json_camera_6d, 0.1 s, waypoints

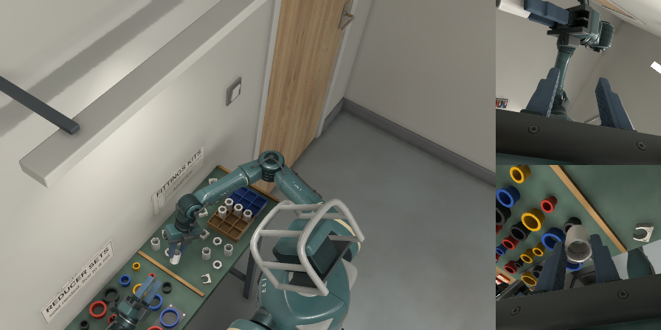R -238 293 1815, -27 79 55, 82 -11 56, 29. L -290 363 1681, 56 -80 24, -29 -46 -84, 44. Base. Camera 1764, 8 -61 -78
{"right": {"position": [-0.238, 0.293, 1.815], "rotation": [-0.502, -0.605, 0.619, 0.822, -0.112, 0.558], "gripper": 0.029}, "left": {"position": [-0.290, 0.363, 1.681], "rotation": [-0.778, -0.395, 0.488, -0.293, -0.458, -0.839], "gripper": 0.044}, "base": [0.000, 0.000, 0.000]}

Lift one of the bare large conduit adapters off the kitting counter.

{"right": {"position": [-0.235, 0.287, 1.802], "rotation": [-0.514, -0.566, 0.644, 0.800, -0.045, 0.599], "gripper": 0.024}, "left": {"position": [-0.290, 0.364, 1.681], "rotation": [-0.781, -0.395, 0.484, -0.290, -0.457, -0.841], "gripper": 0.044}, "base": [0.000, 0.000, 0.000]}
